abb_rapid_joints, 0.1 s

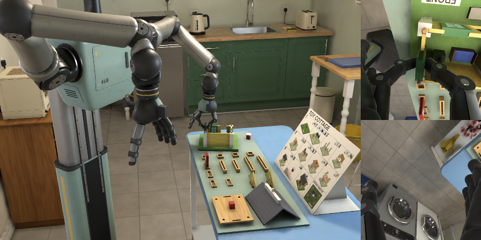R joints 138 40 -130 110 -73 31 62, 496 -253 1242, 0 0 -100, 0 100 0, 126, tips 0 -75 145, 23 74 147, 0 74 147, -23 74 147. L joints 78 112 -118 109 -56 -5 -67, 158 580 917, -9 -5 -100, 87 49 -10, 5, tips 0 12 144, 23 -78 145, 0 -11 146, -23 -78 145. Torso joints 885. Base. Camera 1115 -978 1722, -54 75 -39, 82 57 -3
T_ROB_R: MoveAbsJ [138.4,40.0,-129.8,110.5,-72.9,31.2,62.4], vmax, fine, tool0;
T_ROB_R: g_MoveTo 126.1;
T_ROB_R: Set_thumb [0.0,-75.3,145.1];
T_ROB_R: Set_index [23.0,73.6,146.7];
T_ROB_R: Set_middle [0.0,73.6,146.7];
T_ROB_R: Set_ring [-23.0,73.6,146.7];
T_ROB_L: MoveAbsJ [78.1,111.7,-118.4,108.8,-56.0,-5.3,-66.9], vmax, fine, tool0;
T_ROB_L: g_MoveTo 5.5;
T_ROB_L: Set_thumb [0.0,12.4,144.2];
T_ROB_L: Set_index [23.0,-77.9,145.0];
T_ROB_L: Set_middle [0.0,-10.8,145.5];
T_ROB_L: Set_ring [-23.0,-77.9,144.8];
Set_torso [884.8];
Set_base [0.0,0.0,0.0];

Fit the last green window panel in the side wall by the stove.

T_ROB_L: MoveAbsJ [77.9,111.1,-119.3,108.3,-55.0,-5.2,-66.9], vmax, fine, tool0;
T_ROB_L: g_MoveTo 0.0;
T_ROB_L: Set_thumb [0.0,1.0,139.5];
T_ROB_L: Set_index [23.0,-78.1,144.6];
T_ROB_L: Set_middle [0.0,6.3,137.3];
T_ROB_L: Set_ring [-23.0,-77.6,144.9];
Set_base [0.1,-0.1,0.0];
